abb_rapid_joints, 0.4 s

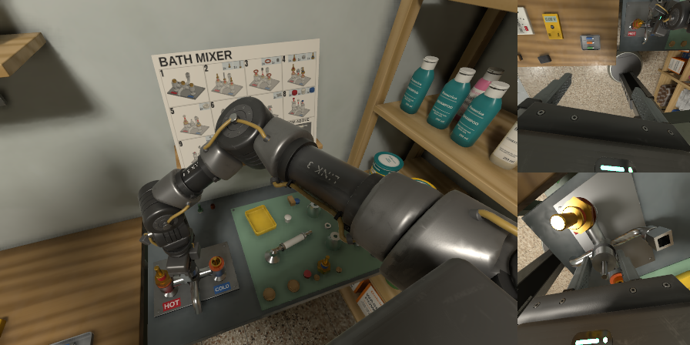R joints 89 -7 -127 81 -53 4 -66, 489 -4 104, 1 0 -100, 91 -41 1, 46. L joints 152 37 -122 123 -71 44 147, 400 271 532, 0 0 -100, -39 -92 0, 110. Torso joints 932. Base. Head -27 43. Camera 124 -38 769, 65 -33 -69, -46 -89 0
T_ROB_R: MoveAbsJ [88.8,-7.1,-127.2,81.4,-53.4,3.6,-65.8], vmax, fine, tool0;
T_ROB_R: g_MoveTo 45.9;
T_ROB_L: MoveAbsJ [151.9,36.7,-122.4,123.3,-71.3,44.2,146.9], vmax, fine, tool0;
T_ROB_L: g_MoveTo 110.0;
Set_torso [932.1];
Set_base [0.0,0.0,0.0];
Set_head [-27.3,43.4];

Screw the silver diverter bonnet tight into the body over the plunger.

T_ROB_R: MoveAbsJ [88.7,-7.0,-127.2,81.5,-53.3,3.4,-115.2], vmax, fine, tool0;
Set_base [0.2,0.0,0.0];
Set_head [-27.1,43.4];
